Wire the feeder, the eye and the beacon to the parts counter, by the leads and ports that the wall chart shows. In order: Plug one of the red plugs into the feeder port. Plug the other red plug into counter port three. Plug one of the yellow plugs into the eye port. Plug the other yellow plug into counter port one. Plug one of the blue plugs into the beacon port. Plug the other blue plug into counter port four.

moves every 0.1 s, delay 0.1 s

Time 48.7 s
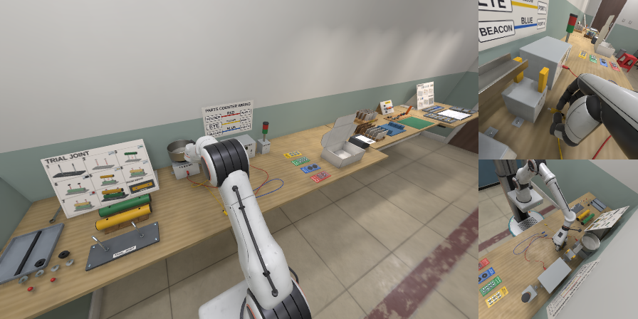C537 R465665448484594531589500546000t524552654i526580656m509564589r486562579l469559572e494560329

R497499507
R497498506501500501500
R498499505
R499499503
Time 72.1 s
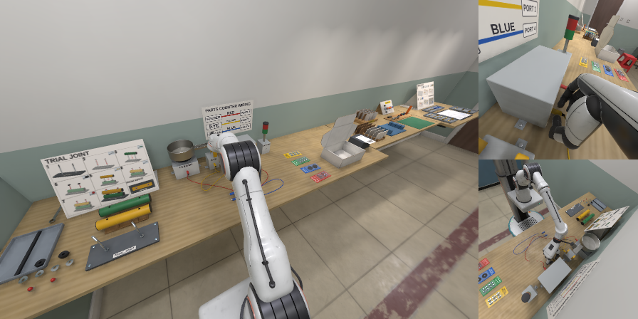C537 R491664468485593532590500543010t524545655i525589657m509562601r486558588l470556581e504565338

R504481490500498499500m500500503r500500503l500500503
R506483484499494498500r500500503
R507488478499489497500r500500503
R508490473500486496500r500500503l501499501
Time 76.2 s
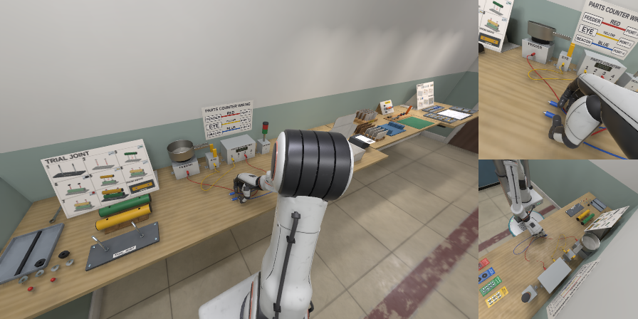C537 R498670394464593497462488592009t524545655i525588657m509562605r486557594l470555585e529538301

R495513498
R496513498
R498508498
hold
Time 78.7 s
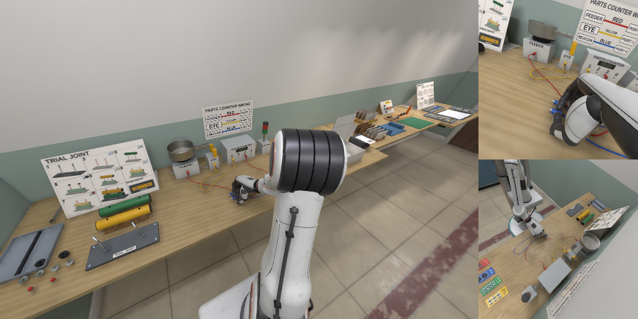C537 R498669395463593500466487593000t525552655i526579657m509563594r486559583l469558576e529537300

R521481527503514496500t501510495i501491495m500500497l500501498
R525483531503517496500t501511495i501489494m500501498r500501497l500501498
R527486534502518496500t501512494m500501498r500501498
R528489535501519496500t501513494i502488493
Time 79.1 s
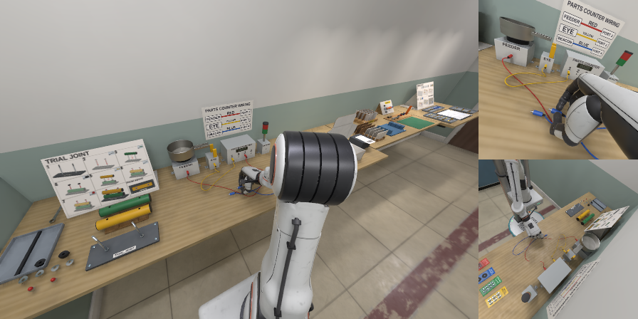C537 R508662408469594511487484598000t525552655i526579657m509564590r486560580l469559573e528536297

R529491536501519496500
R529492536500519497500r500501499
R529493537500519498500
R525494534500517498500
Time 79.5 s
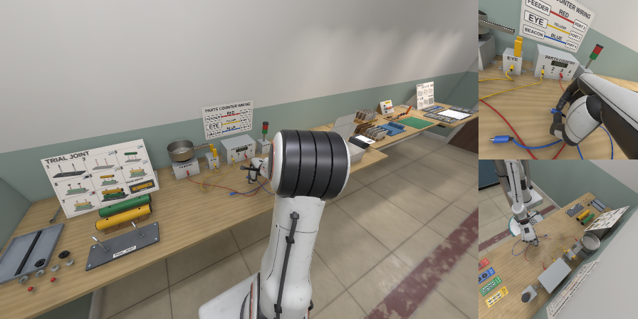C537 R520659425476595518514485598000t524552655i526579657m509564589r486561580l469559573e528538303

R518495524500513498500
R514494517500510499500
R513493515500508499500
R512495516500507499500
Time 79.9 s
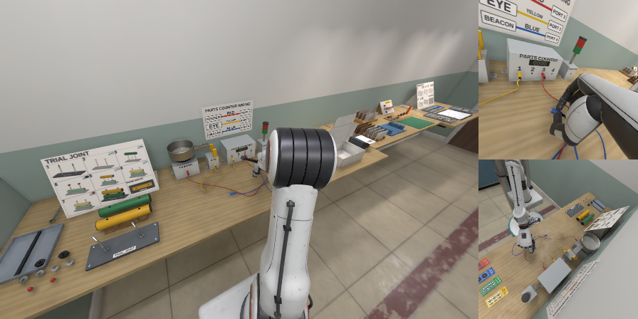C537 R528659435480596521532486594000t524552655i526579657m509564589r486561579l469559573e528540308

R513495518499508499500
R519496526499513500500t501511494i502489494l501500499
R525496535498517501500t501512494i502488494
R528499539498518502500t501513494i502488493
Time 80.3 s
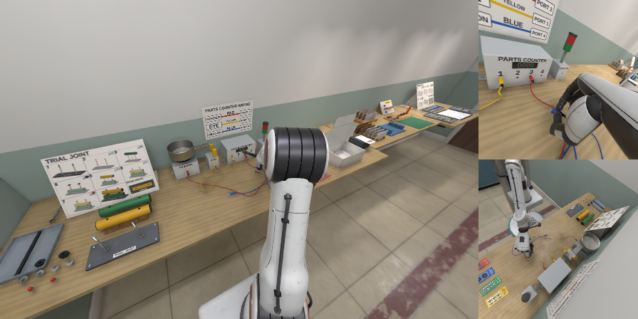C537 R535658445484596523547487587000t524552655i526579657m509564589r486561579l469559572e528544317

R528499541499519502500
R528501542500519502500
R527502542500519503500
R527505543501519504500
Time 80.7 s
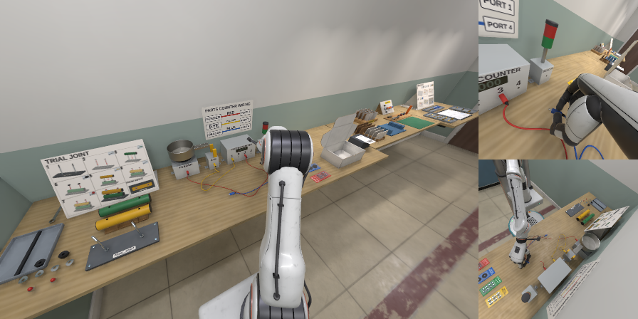C537 R547659463485596524570493571000t524552655i526579657m509564589r486561579l469559572e530555332

R525506543502518504500
R522508541503516504500
R517509537503513503500
R511509528503509502500
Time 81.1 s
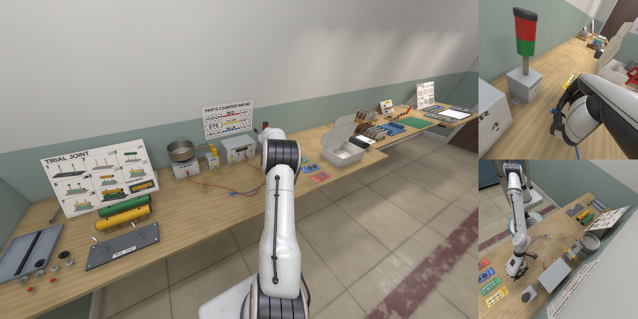C537 R556662482483595528586500552000t524552655i526579657m509564589r486561579l469559572e532572347

R507506519503506501500
R504502510
hold
Rt501511495i502489494
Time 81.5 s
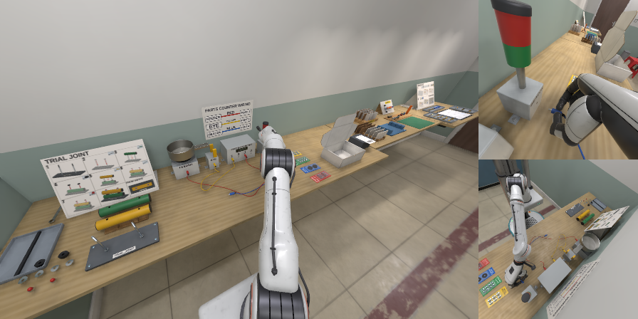C537 R559665489483594531589501545000t524552655i526579657m509564589r486561579l469559572e532579351

Rt501507496i502493496m500500499
Rt500506497i501494497
hold
hold
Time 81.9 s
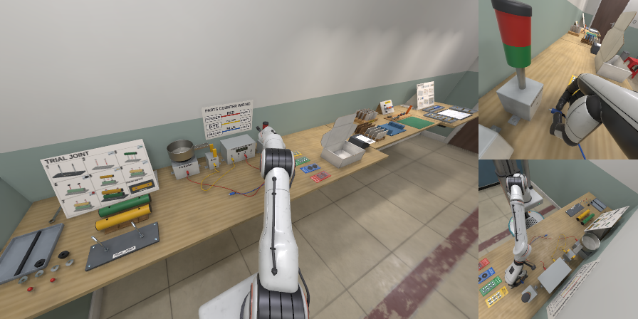C537 R559665490484594531589500545000t524552655i526579657m509564588r486561579l469559572e532579351

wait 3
R499498499
hold
hold
R500498500
R497498504500501500500
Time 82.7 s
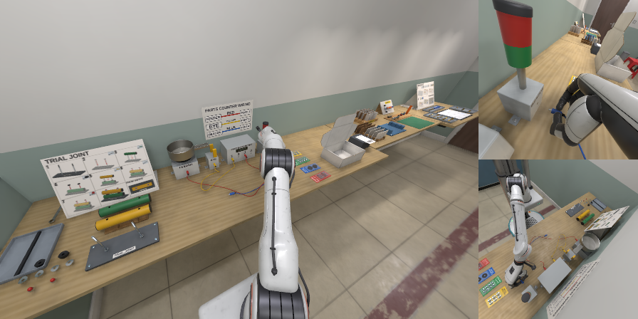C537 R559665490484593532589500545000t524552655i526579657m509564588r486561579l469559572e532579351

R495498509500502500500
R493498511
R494497512501501500500t501507497i502493496m500500501
R495498509t501508496i502491495
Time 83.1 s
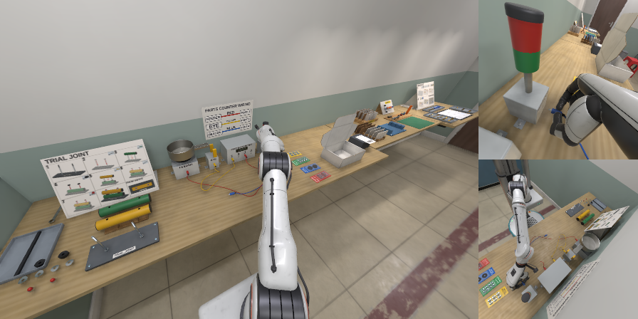C537 R556664495484593532590500543000t524552655i526579657m509564589r486561579l469559572e531586354

R495499507t501510495i502490494
R496498506t500506497i500494496m500500499
R497498505
R498499502i501493496
